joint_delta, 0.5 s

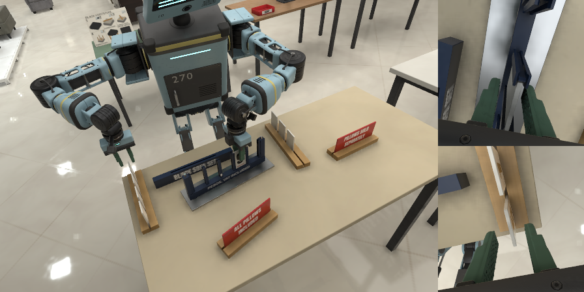R joints 109 73 -96 121 -94 84 39, 398 -354 126, 0 -1 -100, 16 -99 1, 34. L joints 104 21 -91 88 84 -86 -8, 510 69 103, 0 0 -100, 97 25 0, 28. Torso joints 456. Base. Camera 1207 -120 811, -73 12 -67, 27 96 -12

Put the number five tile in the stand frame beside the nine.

R455494484490461452502500 L555515534521548444504500 T499 B500500500
